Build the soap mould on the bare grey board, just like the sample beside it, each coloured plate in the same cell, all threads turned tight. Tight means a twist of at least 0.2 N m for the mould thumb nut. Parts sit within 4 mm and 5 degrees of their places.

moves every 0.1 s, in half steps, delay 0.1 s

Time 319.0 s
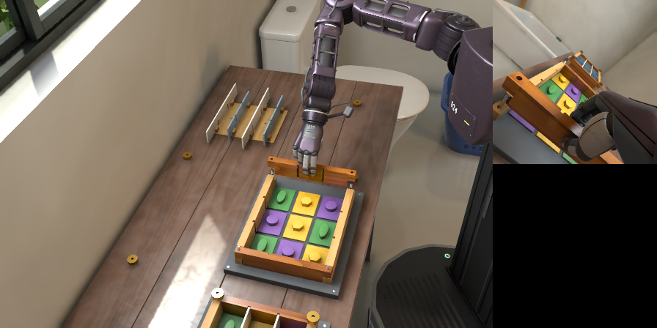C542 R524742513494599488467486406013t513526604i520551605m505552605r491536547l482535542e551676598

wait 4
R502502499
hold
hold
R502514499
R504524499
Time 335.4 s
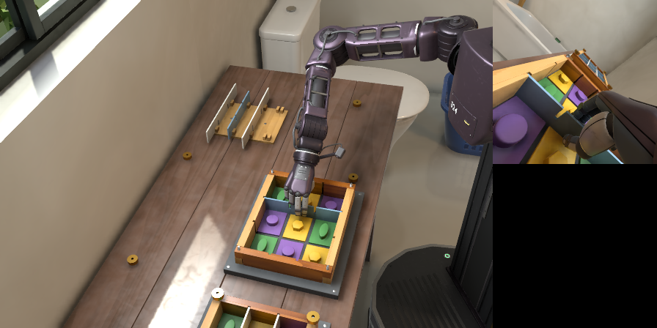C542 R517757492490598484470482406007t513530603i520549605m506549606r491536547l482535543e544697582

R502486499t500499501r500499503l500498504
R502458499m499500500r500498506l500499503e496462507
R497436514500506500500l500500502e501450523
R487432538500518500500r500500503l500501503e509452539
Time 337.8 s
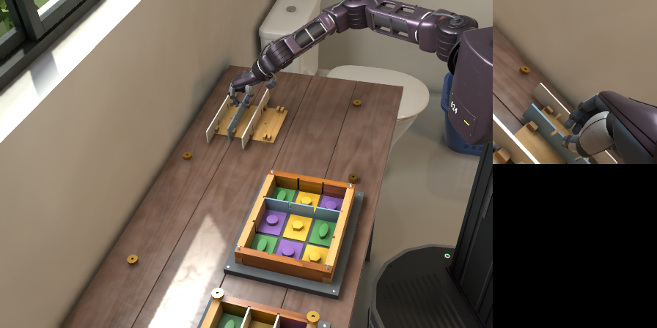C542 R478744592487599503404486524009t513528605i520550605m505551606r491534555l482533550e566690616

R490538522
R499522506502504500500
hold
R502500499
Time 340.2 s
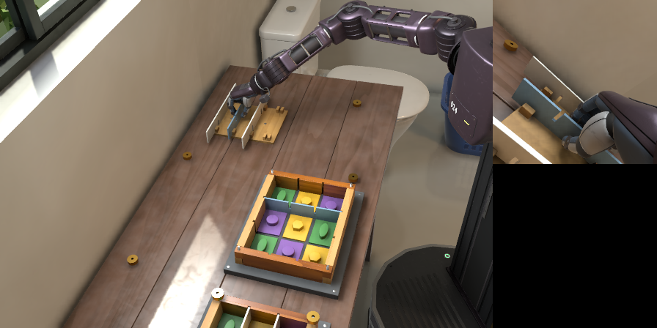C542 R476759597487599504406486531008t513529605i520549605m505549605r491534555l482533550e563696613

Rt500505500i500495500m500495500
Rt500505500i500494500m500495500
Rt500508497i499496498m500497498
Rt503524488i497489494m499490493r500500498l501500498
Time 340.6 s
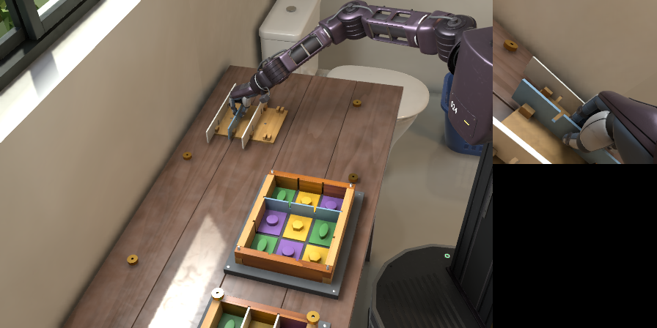C542 R476758597487599504406486531001t513531605i521545606m505545606r491534555l482533550e563696613

Rt506537476i495482489m499483488
Rt507539472i495480488m499481487r500500498
Rt507538474i494479489r500500498l501500498
Ri495479488r500500498
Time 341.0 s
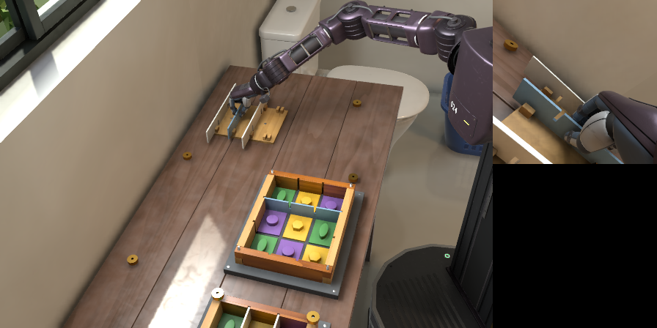C542 R476759597487599504406486531000t513535604i520545605m505545604r491534553l482533548e563696613

Rt506537474r500500498l501500498
Rr500500498l500500498
hold
Rr500500498l500500498
R502484499
R502458499r500501498l500501498
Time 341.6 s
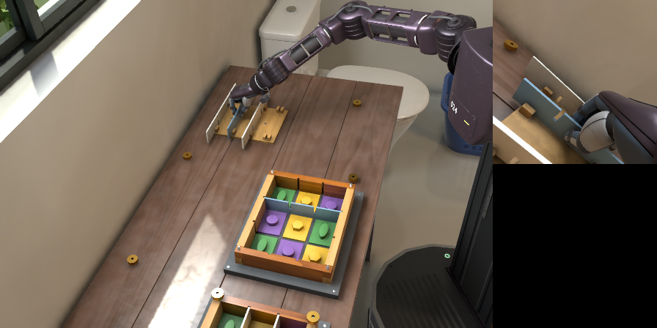C542 R476759597487599504406486531000t513535604i520545605m505545604r492534550l482533545e563696613

R505428489500496500500
R509410473500490498500
R515410448499482496500
R522430421498472493500r500501499l500501499e501466504
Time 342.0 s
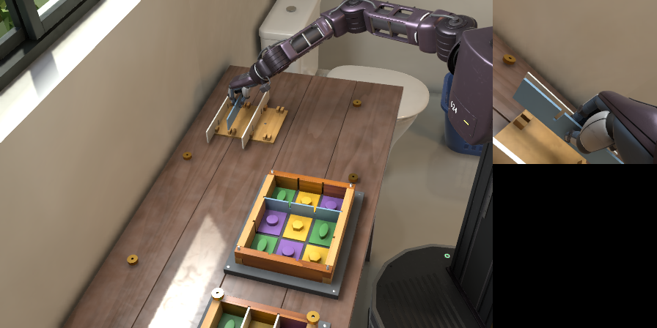C542 R477746595487599504405486529000t513535604i520545605m505545604r492535548l482534543e565692615

R528458404498464493500e496474499
R531480392499460494500e488480491
R532496388500460492500
R532500386500462492500
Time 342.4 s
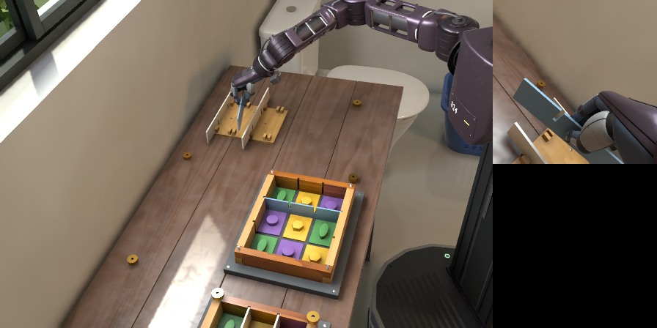C542 R482736577490600500401490507000t513535604i520545605m505545604r492535547l482535543e564687615

R532502386500460492500
R532500386500460492500
R532502386500460490500
R532500386502460490500
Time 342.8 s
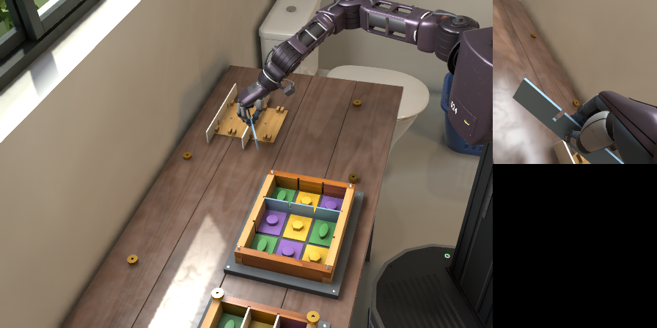C542 R488736555496600499402496480000t513535604i520545605m505545604r492536547l482535543e559687609

R532500386502460492500e461488449
R532500388502460492500
R532500388502460492500
R532500386504460493500
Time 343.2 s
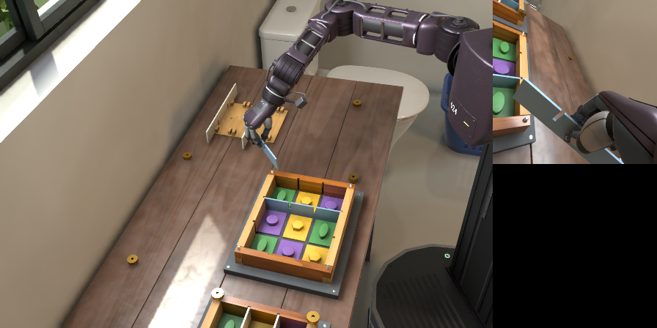C542 R494736530503600501413503451000t513535604i520545605m505545604r492536547l482535543e549686596

R533500384504460493500
R533500384506460493500
R533500384505460495500e469490410
R533500384505460495500e475488409
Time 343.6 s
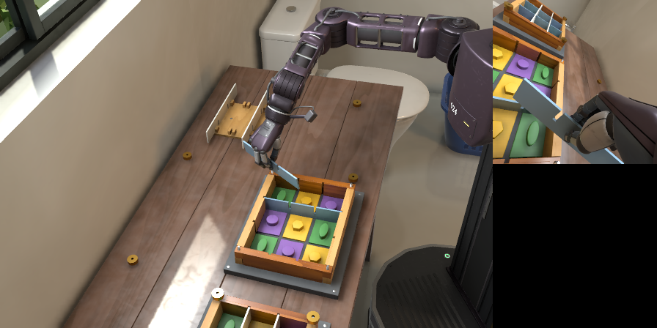C542 R499736510507600505428509432000t513535604i520545605m505545604r492536547l482535543e543686584

R534500387505460495500
R534502387505460495500
R531502390505462495500
R532506397505464497500
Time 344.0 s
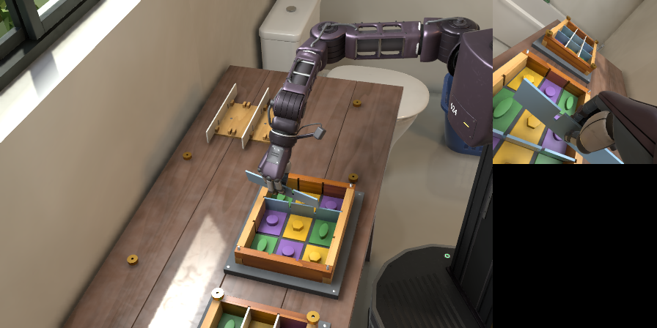C542 R505736488509599512450514415000t513535604i520545605m505545604r492536547l482535543e539686565

R526514418504470499500
R517524449504482501500
R508528475502492500500
R504522491t506536475i495478487m499482488r500501499
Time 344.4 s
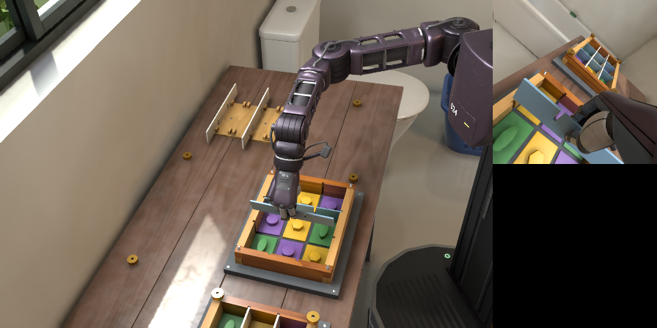C542 R510738472507598517468518407000t513535604i520545605m505545604r492536547l482535543e539689548

R503514497
R502510499
hold
R502504500
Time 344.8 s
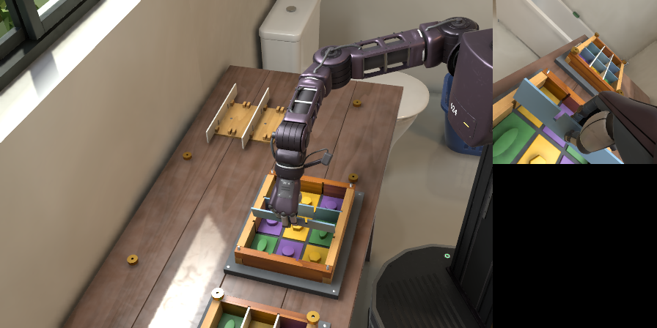C542 R510742470507598517469518407000t513535604i520545605m505545604r492536547l482535542e539691546

Re500488502
hold
hold
R500512500500498498500
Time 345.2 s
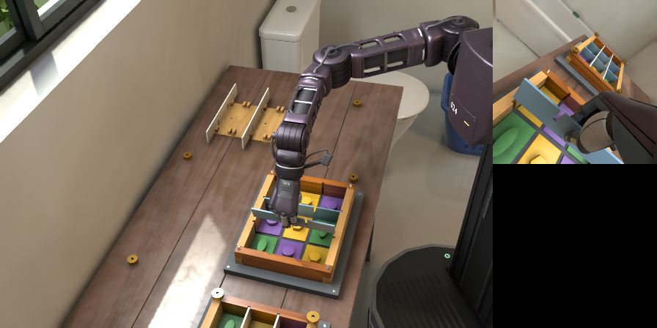C542 R510742471507598517469518407000t513535604i520545605m505545604r492536547l482535542e539690546

R498516500
R498516500500498498500
R500510500
R502508500
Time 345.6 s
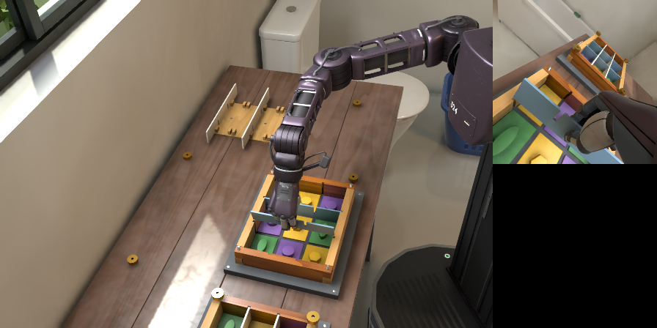C542 R510744471508598517470519406000t513535604i520545605m505545604r492536547l482535542e540692545

R502508499
R500508498
R501506496
R503504497496500501500
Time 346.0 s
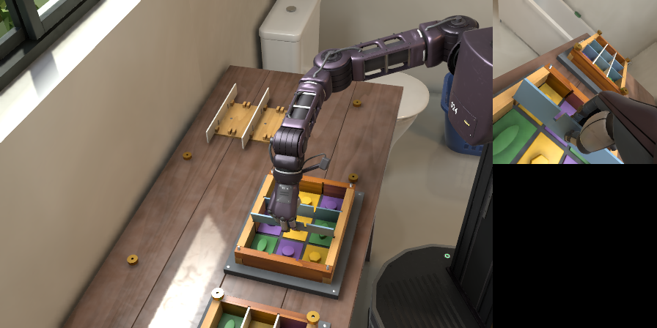C542 R510746471508598517471519406000t513535604i520545605m505545604r492536547l482535542e540692545

R502502499491500504500
R503504505480500505500
R504506509473500510500
R505506512467500510500
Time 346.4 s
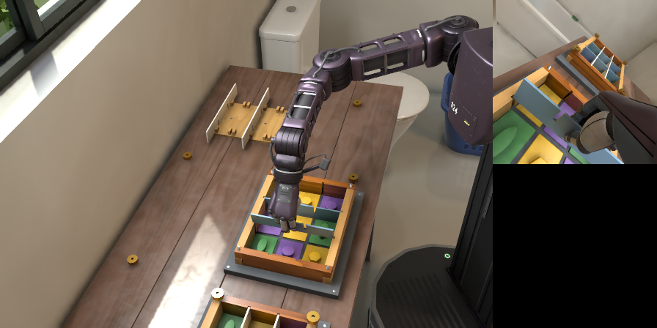C542 R510746471506599508470510405000t513535604i520545605m505545604r492536547l482535542e539695552

R505504512469500511500
R504502507480500505500
R503502503491500502500
hold
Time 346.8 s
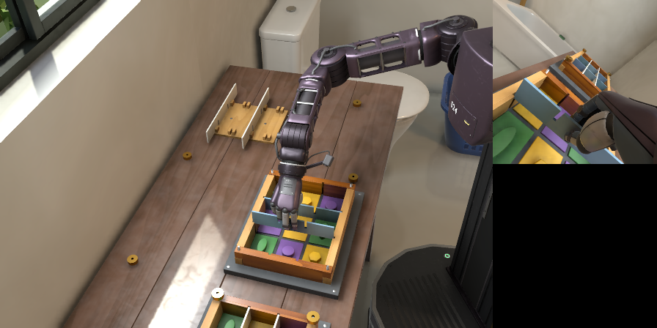C542 R510747472500600491470492405000t513535604i520545605m505545604r492536547l482535542e540699560

hold
R502502499
hold
R502502499498500501500
hold
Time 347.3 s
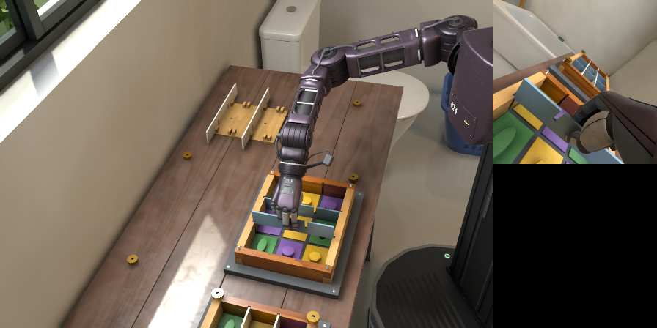C542 R510747472500600490470491405000t513535604i520545605m505545604r492536547l482535542e540699560

R502504499495500503500
R502512499495500503500
R502528499496500501500i495477487m499482489
R502536499e502510499
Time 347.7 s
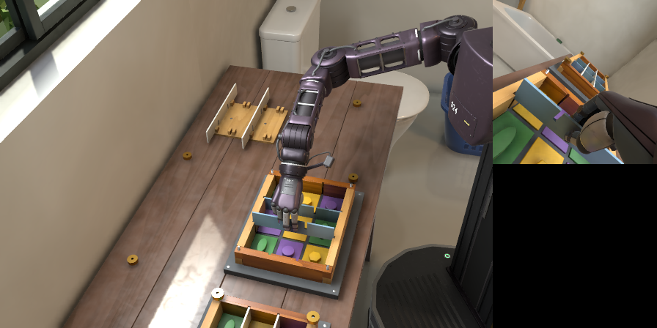C542 R510749472498599487470487405000t513535604i519545605m505545604r492536547l482535542e541702561

R503540497e501510494
R502534499
R502528499
R500516498
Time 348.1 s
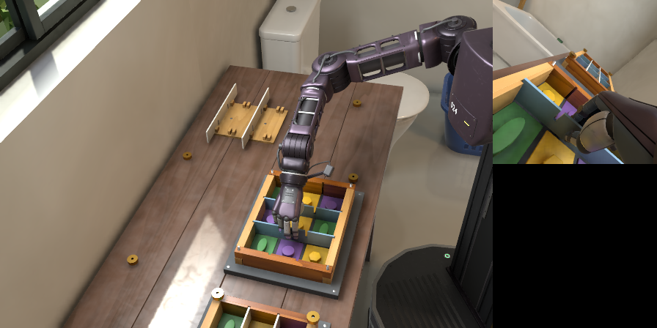C542 R510755472499599487471487405000t513535603i519545605m505545605r492536547l482535542e541704561

R502508499
hold
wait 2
Rt502520491i497487494m499490495
Rt500499500i500499500m500499500
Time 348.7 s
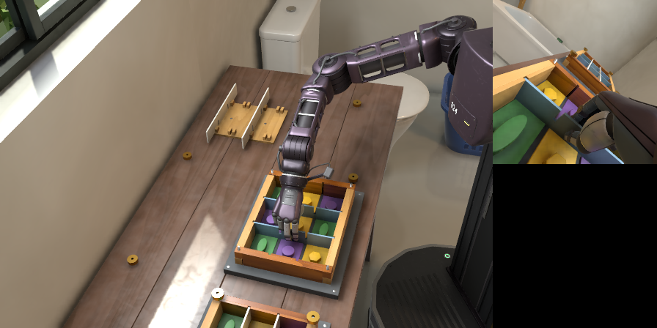C542 R510756472498599487470487405000t513535603i519545605m505545605r492536547l482535542e541705560

Rt500498500i501502500m500502500
Rt501497500i501504500m501504500
Ri500504500
Rt500498500
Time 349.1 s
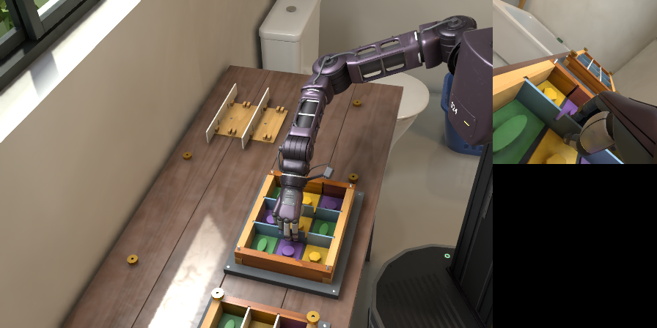C542 R510757472499599487470487405004t513531604i519548605m505548605r492536547l482535542e541705560

Ri501501500r500499502l500500501
Rt500498500m500501500r500499503l500499504
R500486498r500498506
R500458498l501499505
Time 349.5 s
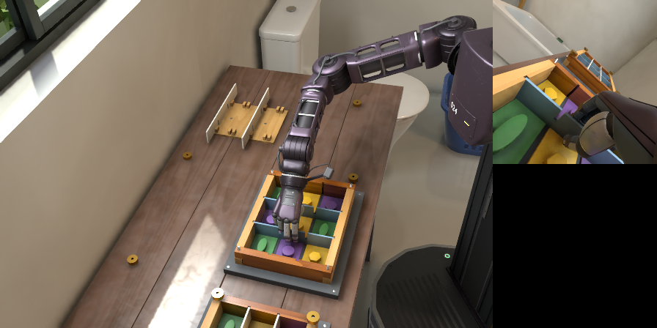C542 R510756472499599487470487405008t513529604i520549605m505550605r492535550l482534545e541705560

R497436514500506500500r500500503
R488432540500514500500r500500502l501499503
R476450570500524500500t500500501r500500502
R467474593500532500500e507470580
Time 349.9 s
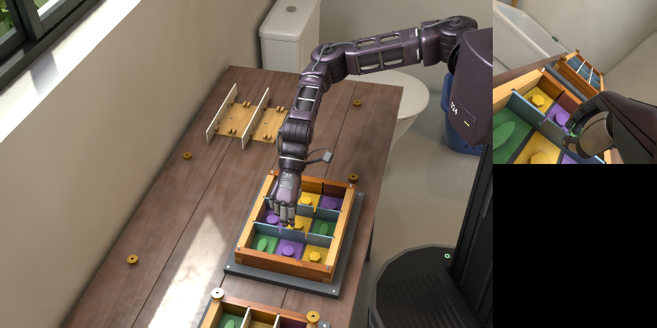C542 R508744479497599487462487408008t513529604i520550605m505550605r492534554l482533549e541698568

R462494604500538500500r500500501l500500501
R461500608502538500500
R464504606502538500500
R462502606502538500500
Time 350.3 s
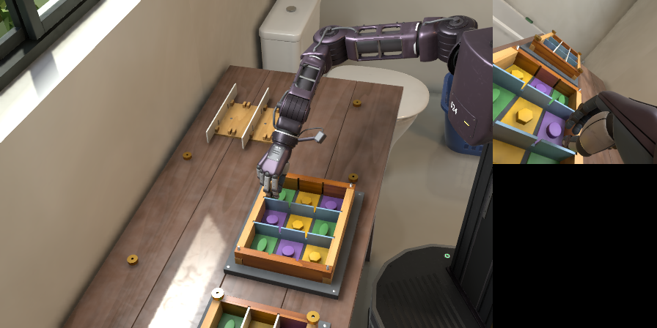C542 R500743501494599488440487421008t513529605i520550605m505550605r492534555l482533550e545696585

R462502606500538500500
R461502608500538500500e530488563
R461502608502538500500e529486557
R461500608501540502500e529490550
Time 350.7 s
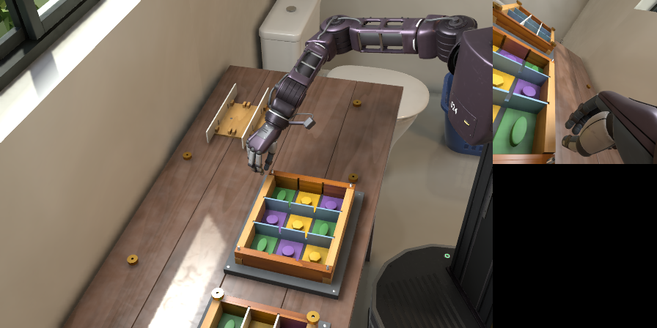C542 R493743520491599490423487437008t513529605i520550605m505550605r492534555l482533550e549696594

R462502606501540502500e528490546
R461502608502540500500
R459500609502538500500
R461500608500538500500
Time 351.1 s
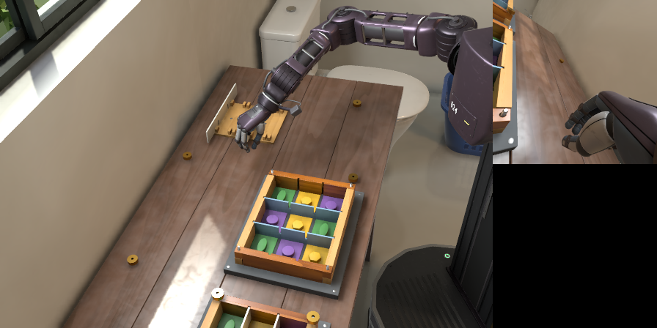C542 R485743542488599494409487460008t513529605i520550605m505550605r492534555l482533550e555695603

R461502608500538500500
R462502606502538500500
R460502605502538500500
R460502605502540500500
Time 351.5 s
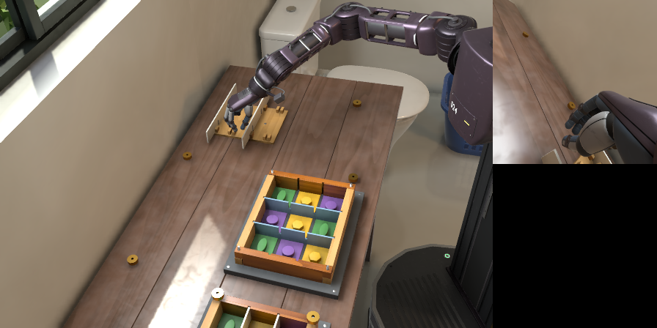C542 R477743564487599497402487485008t513529605i520550605m505550605r492534555l482533550e559694609

R461502608502540500500e503490505
R461500608501540502500e496492499
R459500607501538502500e495492495
R462508604502538500500
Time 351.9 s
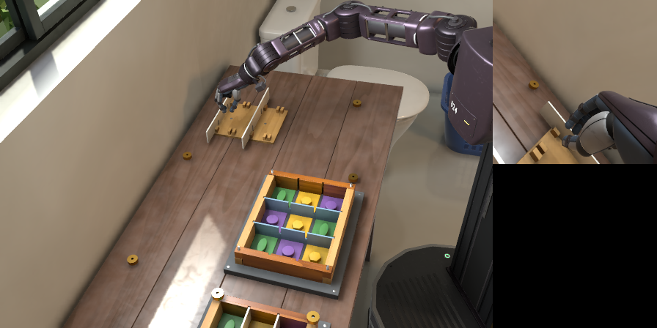C542 R469743586487599501402487512008t513529605i520550605m505550605r492534555l482533550e559694609

R469518585502532500500
R480536555502522500500
R492538525
hold
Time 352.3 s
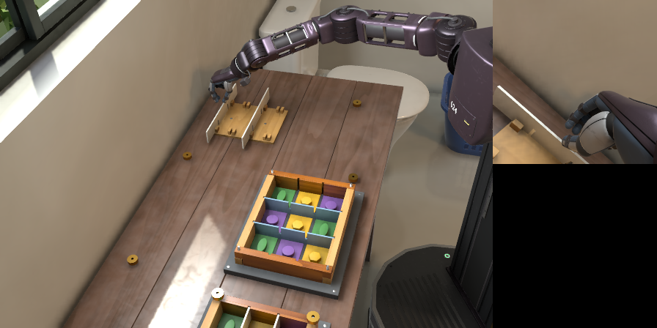C542 R463748601487599504406487530008t513529605i520550605m505550605r492534555l482533550e557695606

R500506500
hold
hold
R503524495t500496500i500505500m500504500
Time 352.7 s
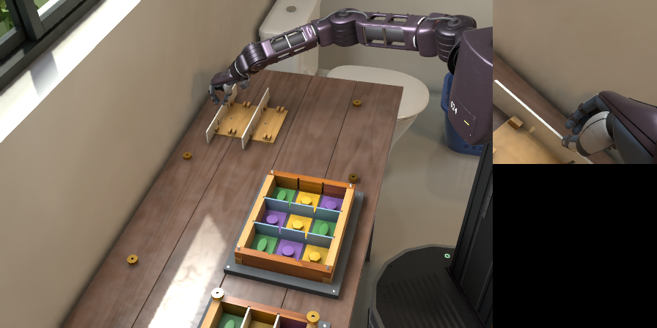C542 R463749602487599504406486530008t513529605i520550605m505550605r492534555l482533550e556697605

R505546495500502500500
R505552495
R503538497i500501500
R502520499
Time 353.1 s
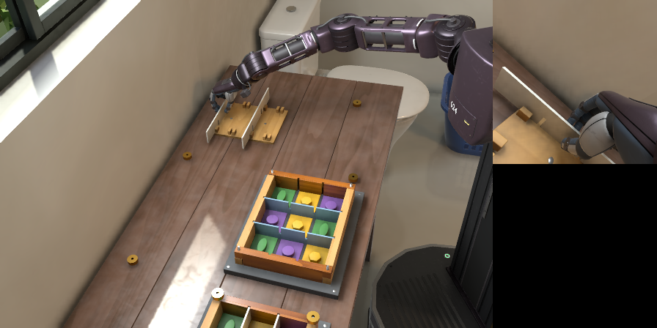C542 R463758601487599504406487531016t512525605i520554605m505554605r492534555l482533550e556701603

hold
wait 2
Rt500506500i500495500m500495500
hold
Rt500506500i500494500m500495500
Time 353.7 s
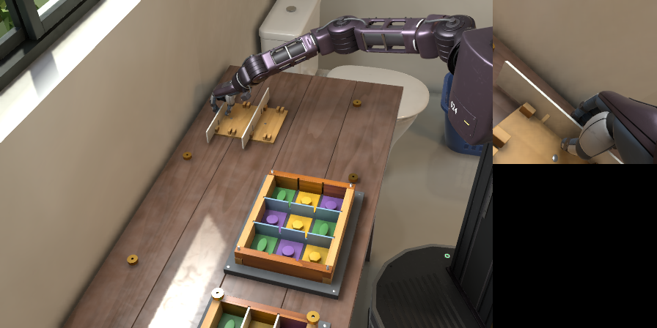C542 R463759601487599504406487531014t513526605i520553606m505553605r492534555l482533550e556701602

Rt500506500i500494500m500495500
Rt500506500i500494500m500495500
Rt500505500i500494500m500495500
Rt501509497i499495498m500497498
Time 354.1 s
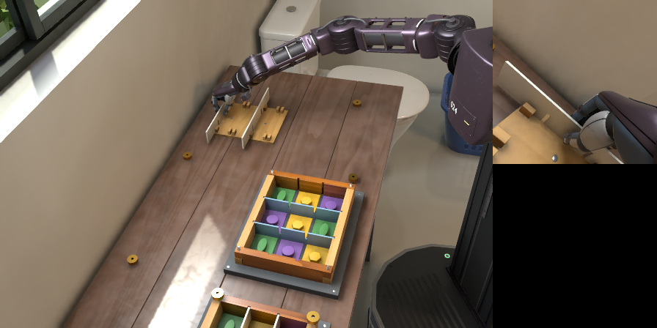C542 R463759601487599504406486531002t513532605i520546606m505547606r492534555l482533550e556701602

Rt503526487i497488494m499490493r500500499l500500498
Rt506539474i495481489m498483488r500500497
Rt507541470i494478487m498481487l501500498
Rt507540471l501500498
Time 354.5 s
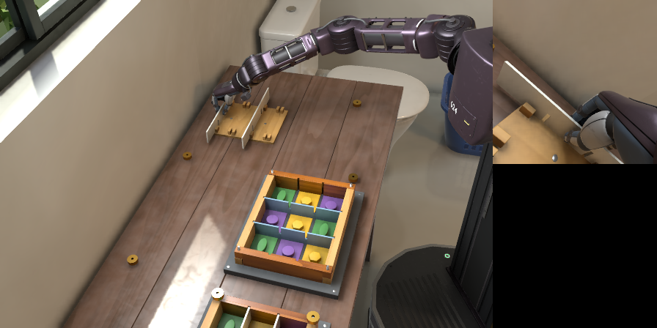C542 R463759601487599504406487531000t513535605i520545606m505545605r492534554l482533549e556701602

R502496499t507539472r500500498
R502478499m498480487r500500498l500500498
R503456495r500500498l500500498
R510434476
